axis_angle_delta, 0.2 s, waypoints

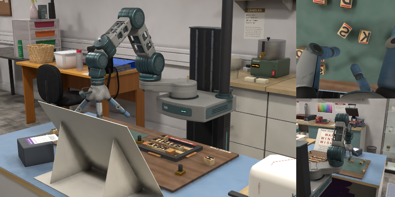R 530 -91 82, 0 1 -100, -60 -80 -1, 41, tips 0 -30 157, 124 0 138, 0 30 158, -124 0 138. Base. Camera 1594 1189 585, -71 -66 -24, -68 73 -1

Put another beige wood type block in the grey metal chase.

position: 2.6 -5.6 0.0; rotation: 0.00 0.00 -1.00 26.5; gripper: 4.2; index: 0.0 0.0 0.0; middle: 0.0 0.0 0.0; ring: 0.0 0.0 0.1
